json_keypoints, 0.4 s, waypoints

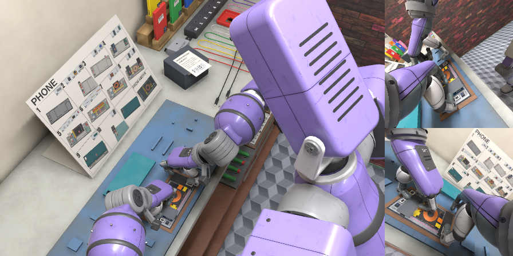R 412 -61 49, 0 0 -100, 100 1 0, 26, tips 16 19 106, 16 75 108, 6 44 74, -10 40 66. L 413 36 22, -4 -2 -100, 5 100 -2, 15, tips 17 -26 107, 18 -67 108, 6 -45 63, -10 -43 56. Base. Camera 86 478 1057, 30 -55 -78, -88 -47 0
{"right": {"points": [412.2, -61.6, 169.1, 389.3, -61.4, 49.1, 435.1, -61.0, 49.1], "thumb": [16.2, 18.6, 106.3], "index": [16.4, 75.0, 107.6], "middle": [6.1, 43.7, 73.9], "ring": [-9.9, 40.2, 65.6]}, "left": {"points": [417.3, 37.5, 141.5, 413.6, 53.1, 21.3, 411.7, 18.1, 22.0], "thumb": [17.3, -25.6, 106.7], "index": [17.7, -66.6, 108.0], "middle": [6.2, -44.7, 62.8], "ring": [-9.9, -42.6, 56.0]}, "base": [0.0, 0.0, 0.000]}

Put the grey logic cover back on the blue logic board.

{"right": {"points": [412.3, -61.5, 169.3, 389.3, -61.3, 49.3, 435.2, -60.9, 49.3], "thumb": [16.1, 18.4, 106.3], "index": [16.8, 74.7, 108.1], "middle": [6.2, 43.8, 73.5], "ring": [-9.9, 40.2, 65.7]}, "left": {"points": [417.9, 37.8, 137.7, 413.8, 46.0, 17.7, 412.8, 25.9, 18.0], "thumb": [17.0, -27.9, 105.3], "index": [18.6, -60.6, 105.3], "middle": [6.2, -44.7, 62.7], "ring": [-9.9, -42.7, 56.0]}, "base": [0.0, 0.1, 0.000]}
